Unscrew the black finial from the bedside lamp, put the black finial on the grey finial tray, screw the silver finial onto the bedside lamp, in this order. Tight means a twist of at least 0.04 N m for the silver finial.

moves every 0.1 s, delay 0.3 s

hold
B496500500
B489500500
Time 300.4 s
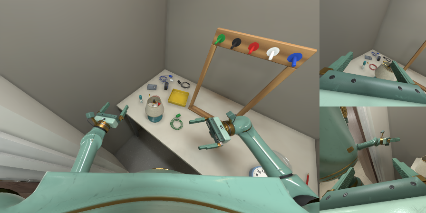C553 R537614296401507486486502599110e605603234 L440620344525507597597490476110e424613218

R500499498 L500499498 B485500500
B489500500
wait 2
B498500500
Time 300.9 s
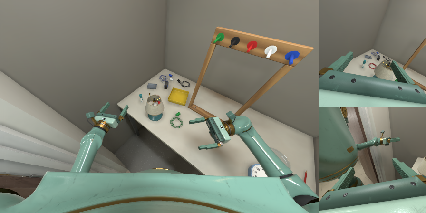C553 R537613296401507486486502599110e605603235 L440620344525507597597490476110e424613219

B497500500
B496500500
B495500501
B494500501
B494500500
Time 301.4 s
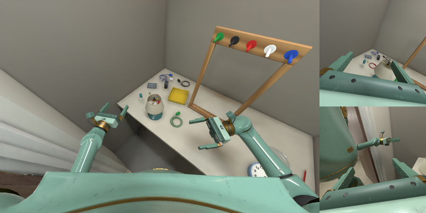C553 R537613296401507486486502599110e605603234 L440620344525507597597490476110e424613218

B493500500
B492500500
B492500500
B491500500
B490500500
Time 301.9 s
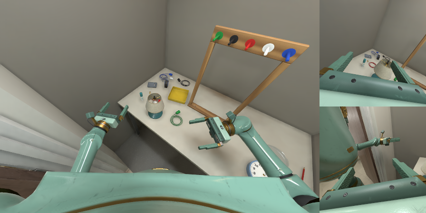C553 R537613296401507486486502599110e605603234 L440620344525507597597490476110e424613218

B490500500
B490500500
B489500500
B489500501
B489500501
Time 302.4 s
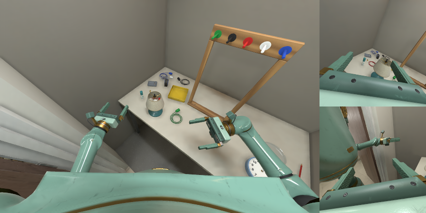C553 R537613296401507486486502599110e605603234 L440620344525507597597490476110e424613219

B489500500
B489500500
B489500500
B490500500
B490500500
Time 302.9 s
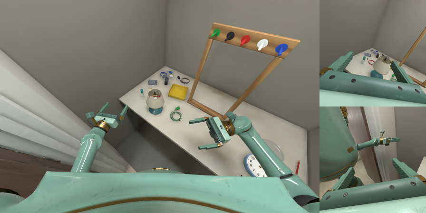C553 R537613296401507486486502599110e605603234 L440620344525507597597490476110e424613219

B490500500
B491500500
B491500500
B492500500
B492500501
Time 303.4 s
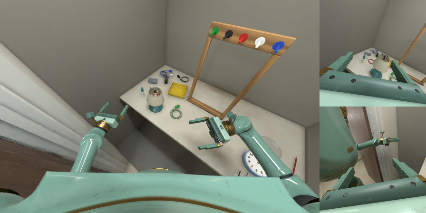C553 R537613296401507486486502599110e605603234 L440620344525507597597490476110e424613218

B493500501
B494500500
B495500500
B496500500
B497500500
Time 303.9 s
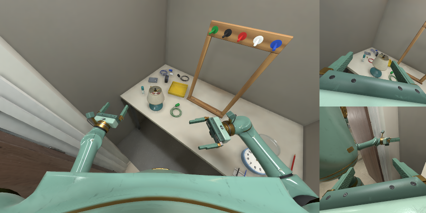C553 R537613296401507486486502599110e605603234 L440620344525507597597490476110e424613218

B497500500
hold
hold
hold
hold
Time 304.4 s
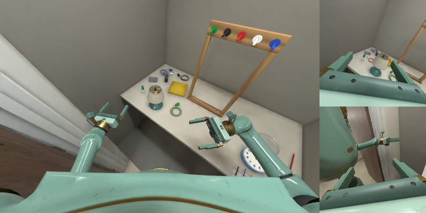C553 R537613296401507486486502599110e605603234 L440620344525507597597490476110e424613218

hold
hold
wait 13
B501500498
B504501494
B509503487
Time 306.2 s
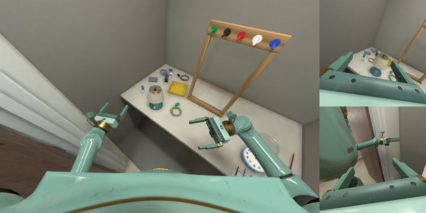C553 R537613296401507486486502599110e605603234 L440620344525507597597490476110e424613218

B514504480
B518505474
B522506468
B526506463
B529507459
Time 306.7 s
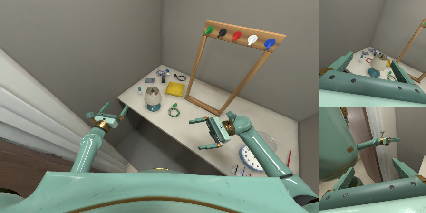C553 R537613296401507486486502599110e605603234 L440620344525507597597490476110e424613216

B531508455
B534508451
B536508449
B537509448
B537509447
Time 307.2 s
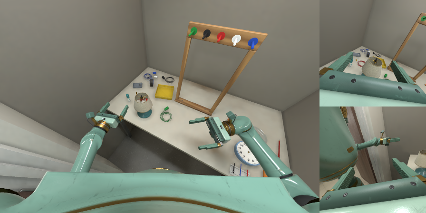C553 R537613296401507486486502599110e605603234 L440620344525507597597490476110e425613215

B536509447
B535509449
B534508451
B532507454
B530507458
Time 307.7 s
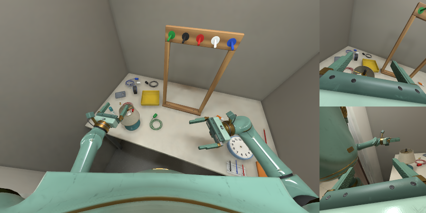C553 R537613296401507486486502599110e605603234 L440620344525507597597490476110e425613215

B527507462
B523506467
B518505473
B514504479
B510503485
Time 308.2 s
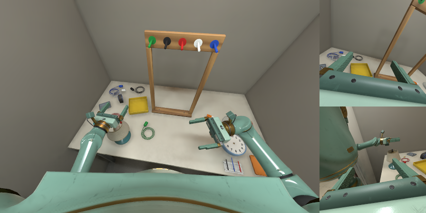C553 R537614296401507486486502599110e605603233 L440620344525507597597490476110e425613215

B506502492
B502504497
B501512496
B502524492
B502535489
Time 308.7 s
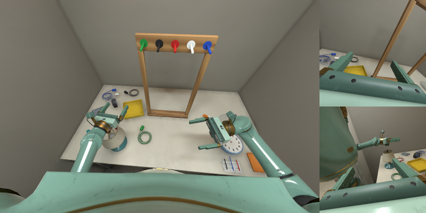C553 R537614296401507486486502599110e605603233 L440620344525507597597490476110e424613217

B503542487
B503543486
B503540487
B502532489
B501520493
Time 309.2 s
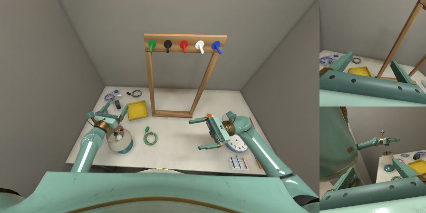C553 R537613296401507486486502599110e607603234 L440620344525507597597490476110e427613217

hold
hold
hold
hold
hold
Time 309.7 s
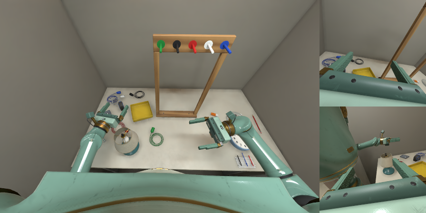C553 R537613296401507486486502599110e605603234 L441620344525507597596490476110e425613218

hold
hold
hold
hold
hold
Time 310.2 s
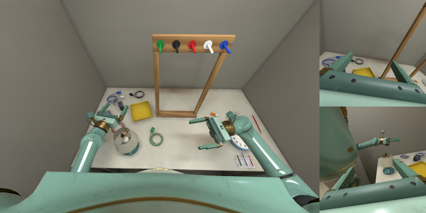C553 R537613296401507486486502599110e605603234 L440620344525507597597490476110e424613218

hold
L502499500500501501500
L505497501501502504500
L508495502502504507500e498500504
L511494503504506510500e497501506
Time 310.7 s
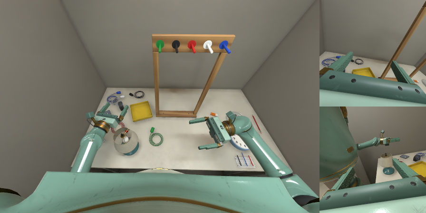C553 R537613296401507486486502599110e605603234 L440620344525507597596490476110e424613218

L515492503505508513500e495501508
L519490503506509517500e494501509
L522489503508511520500e493500511
L525488502510513522500e493500513
L527486501512515525500e492499515
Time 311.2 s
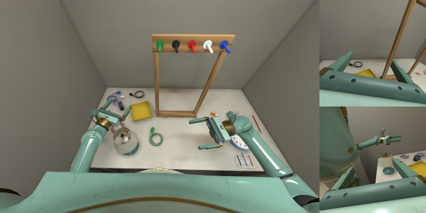C553 R537613296401507486486502599110e605603234 L446617345534507594593509466110e423614220

L529485499514517528500e490499517
L531485497517518530500e489499518
L533485495520519531500e489498519
L533485492523521533500e488497520
L533486489526522534500e487496522
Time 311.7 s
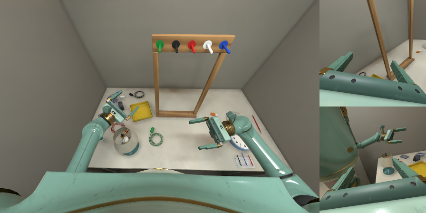C553 R537614296401507486486502599110e605603234 L461610346554508584566557452110e419614228

L531487485530524535500e487496522
L529489482533526536500e487494523
L527491480536528536500e486492524
L524494478539529534500e486491524
L520497476541531533500e486491524
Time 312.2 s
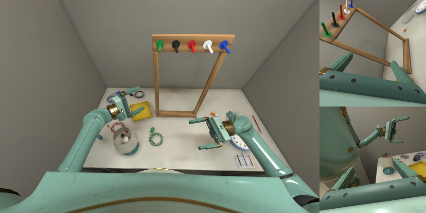C553 R537613296401507486486502599110e605603234 L478603340577515562498598478110e414612238

L516499474543533532500e486489524
L511501473544535531500e485487524
L505503473545537529500e485486524
L500505474545540527500e486485523
L495507475545542525500e487484522
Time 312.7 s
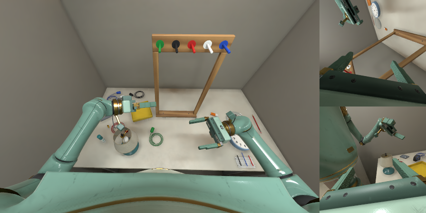C553 R537614296401507486486502599110e605603234 L489601328589533531454564562110e407608250

L491508477544543524500
L486509479542544522500
L482509481540546520500
L478508484537548518500
L475507487534548517500
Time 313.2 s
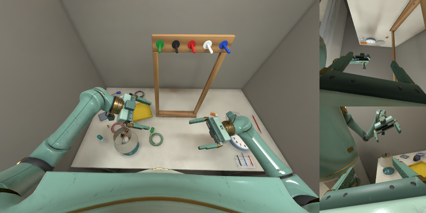C553 R537614296401507486486502599110e605603234 L487604315579561506511477597110e400600262

L473507489531548516500
L472506492528547515500
L471504494525547514500
L471502496521545513500
L472501498518543512500
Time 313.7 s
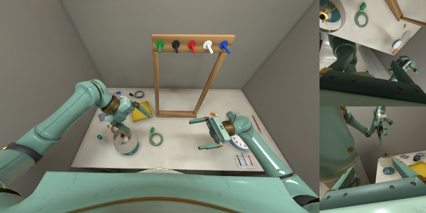C553 R537614296401507486486502599110e605603234 L475608308554584493583449523110e393590270

L473500499515541512500
L474499500513539511500
L476498501511536510500e492484506
L478497502508533510500
L480496502506529509500
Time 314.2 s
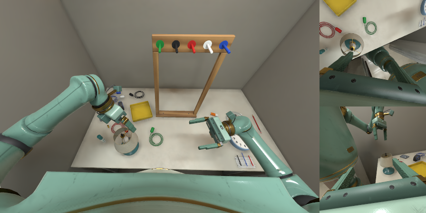C553 R537614296401507486486502599110e605603234 L460609307526596494576476439110e388582274

L482496502505526508500
L485497502504522507500
L487497502503518506500
L490498501502514504500
L493498501501510503500
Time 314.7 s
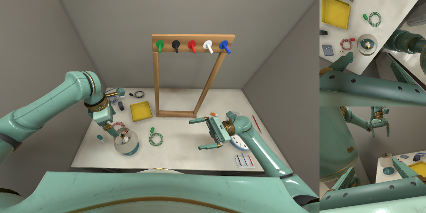C553 R537613296401507486486502599110e605603234 L449607308507600498533496406110e385576276

L496498501501506502500
L498499500500503501500
hold
hold
hold
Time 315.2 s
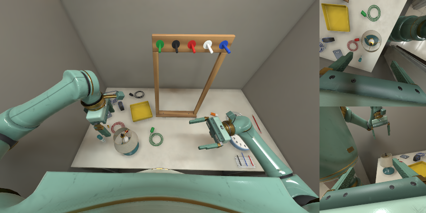C553 R537613296401507486486502599110e605603234 L445606308500600500513500401110e384574277

R500502500e504499501 L500502500e497496502
R500508500e511499503 L500508500e494495504
R501515500e515504504 L500515500e493500504
R501522500e515509505 L500521500e494507504
R501527500e512512505 L500526500e495512503
R501526500e509514504 L500526500e496514502
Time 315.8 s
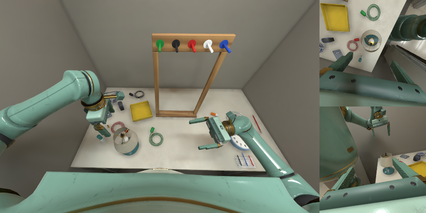C553 R537614296401507486486502599110e607601234 L445607308500600500513500401110e383571277

R500523500e507515503 L500523499e497515502
R500521500e506515503 L500521499e497515503
R500520500e506515502 L500519500e498515503
R500519500e506515502 L500519500e498515503
R500520500e506515502 L500520500e498515503
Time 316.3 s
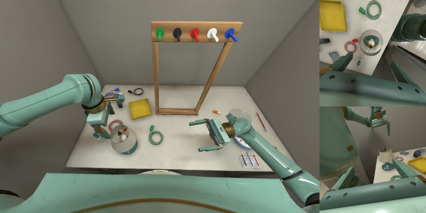C553 R537615295401507486486502599110e612597235 L445608307500600500513500401110e380566277

R500520500500501499500e506515502 L500520499e498515503
R501519500e506514502 L500518499e498514504
R500515499500500500500e507513503 L500514499e497511505
R500508500e507508503 L500508500e498506505
Re505502502 Le499501503
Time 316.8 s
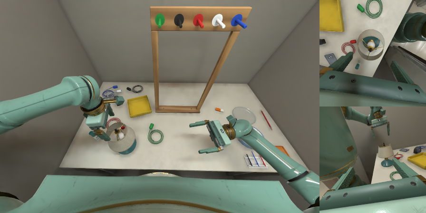C553 R537615293401507486486502599110e615594234 L445608305500600500513500401110e379563277

hold
hold
hold
L500501500500500500469
L501504502
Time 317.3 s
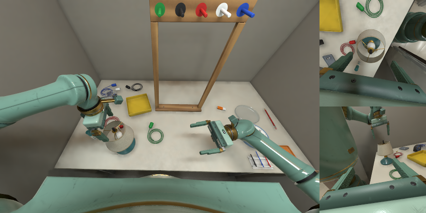C553 R537613291401507486486502599110e618591234 L445606303500600500513500401110e378560277

L502507503500500500460
L502510504500500500461
L502513505501500500464
L502516504
L501517502500500500494
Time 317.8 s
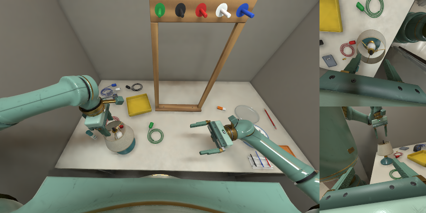C553 R537613291401507486486502599110e618591234 L445608304500600500513500401062e378561277

L501516500
L500514499
L500508500
hold
hold
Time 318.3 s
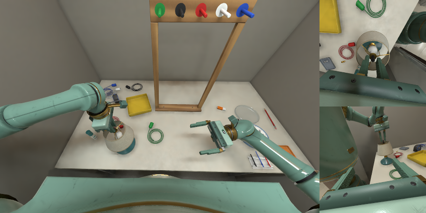C553 R537613291401507486486502599110e618591234 L446616306500600500513500401020e380566276

hold
hold
L499500500500500500494
hold
L500501499500500500495
hold
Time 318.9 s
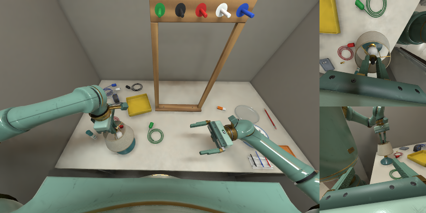C553 R537613291401507486486502599110e618591234 L446618306500600500513500401019e380567276

L500500500500500500496
hold
L500500500500496500500
L500500500500477500500
L500501500500457501500
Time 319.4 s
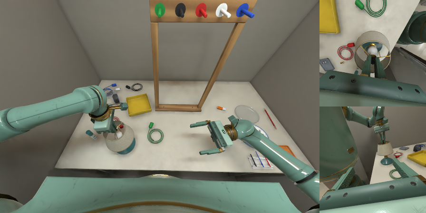C553 R537613291401507486486502599110e618591234 L446618305500600500513500401011e380567276

L500501500500447501500
L500501500500444500504
L500501500500444500500
L500501500500445501500
L500501500500445501500
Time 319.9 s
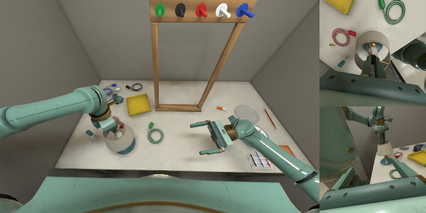C553 R537613291401507486486502599110e618591234 L446618306500600500569500428011e380566276

L500501499500444500500
L500501499500444500500
L500501499500444500500
L501501499499445500500
L501501499499444501500
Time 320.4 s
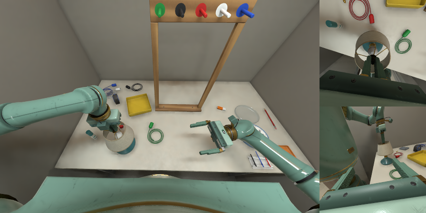C553 R537613291401507486486502599110e618591234 L446618306500600501597500522011e379562277

L501501500499444501500
L501501500500445500500
L501501500500445500500
L501501500500444500500
L501501500500444500500e500500500
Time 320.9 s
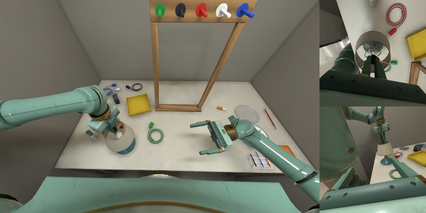C553 R537613291401507486486502599110e618591234 L446618306500600500531500595011e379560279

L501501500500445500500
L501501500500445500500
L501501500500444500500
L501501500500444500500
L500501501500445500500
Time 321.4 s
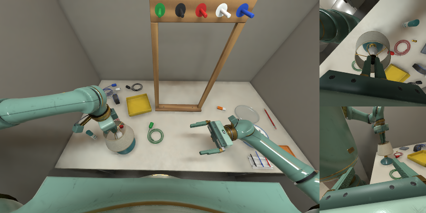C553 R537613291401507486486502599110e618591234 L446618306500600500435499576011e379558279

L500501501500445500500
L500501501500448500500
L500501501500467500500
L500501501500488500500
L500501501500498500500
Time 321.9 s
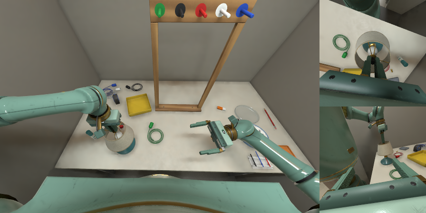C553 R537613291401507486486502599110e618591235 L446618306500600500401500484011e379556280

hold
L500500500
hold
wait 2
L500500500500500500510
L500500500500500500509
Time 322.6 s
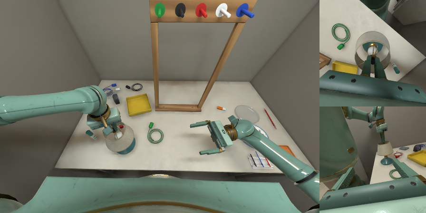C553 R537613291401507486486502599110e618591234 L446618305500600500407500464011e379555280

hold
hold
L500500500500502500500
L500500500500519500500
L500500500500540500500
L500501500500553500500
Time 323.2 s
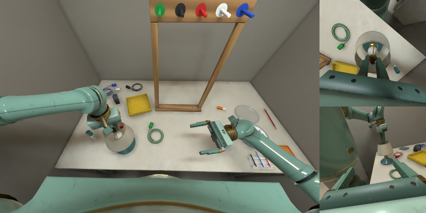C553 R537613291401507486486502599110e618591234 L446618305500600500406500465020e379555280

L500500500500556500500
L500499500500556499500
L500500499500556499500
L500500500500556500500
L500500500500556500500
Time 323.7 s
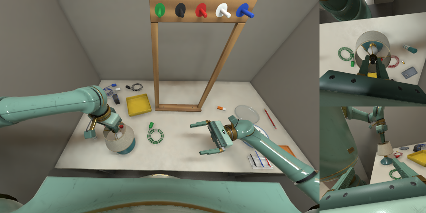C553 R537613291401507486486502599110e618591234 L446618306500600500410500543020e379557280

L500500500500556500500
L500499499500556499500
L500499499500556499500
L499500500501556499500
L500500500501556500500
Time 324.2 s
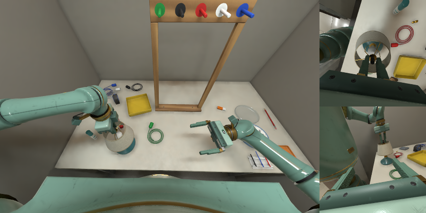C553 R537613291401507486486502599110e618591234 L446618306500600500491500600020e379559279

L500500500500556500500
L500500499500556500500
L500500500500556499500
L500499500500556499500
L500499500500556499500e501508497
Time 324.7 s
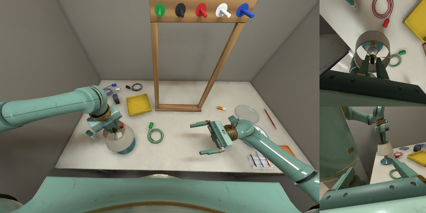C553 R537613291401507486486502599110e618591234 L446618306500600500582501558020e379561278

L500499500501556499500
L500500499501556500500
L500500499500556500500
L500500500500554500500
L500500500500537500500
